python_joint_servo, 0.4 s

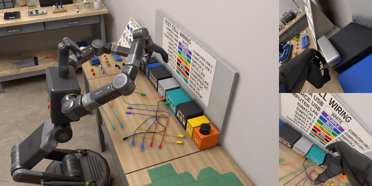R joints 130 21 -77 66 -100 97 -137, 594 -119 374, 0 0 -100, 100 0 0, 96, tips 15 -12 123, 21 106 124, 4 106 125, -13 107 122, -28 104 102. L joints 109 31 -112 62 69 -91 119, 661 355 34, 11 1 -99, -8 -100 -2, 4, tips 17 -33 107, 19 -60 108, 7 -45 63, -10 -43 56, -22 -41 51. Torso joints 187. Base. Camera -3 -1412 1183, 29 75 -59, 93 -36 0
right.servo_j([2.270, 0.374, -1.350, 1.146, -1.737, 1.697, -2.391])
right.gripper.move(0.096)
right.move_thumb(0.015, -0.012, 0.123)
right.move_index(0.021, 0.106, 0.124)
right.move_middle(0.004, 0.106, 0.125)
right.move_ring(-0.013, 0.107, 0.122)
right.move_little(-0.028, 0.104, 0.102)
left.servo_j([1.894, 0.536, -1.953, 1.081, 1.200, -1.590, 2.079])
left.gripper.move(0.004)
left.move_thumb(0.017, -0.033, 0.107)
left.move_index(0.019, -0.060, 0.108)
left.move_middle(0.007, -0.045, 0.063)
left.move_ring(-0.010, -0.043, 0.056)
left.move_little(-0.022, -0.041, 0.051)
torso.move(0.187)
base.move(0.000, 0.000, 0.000)

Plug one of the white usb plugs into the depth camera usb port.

right.servo_j([2.269, 0.374, -1.350, 1.143, -1.737, 1.696, -2.392])
left.servo_j([1.878, 0.494, -1.945, 0.992, 1.214, -1.591, 2.029])
left.gripper.move(0.000)
left.move_thumb(0.020, -0.054, 0.093)
left.move_index(0.023, -0.038, 0.094)
left.move_middle(0.007, -0.045, 0.062)
left.move_little(-0.021, -0.041, 0.052)
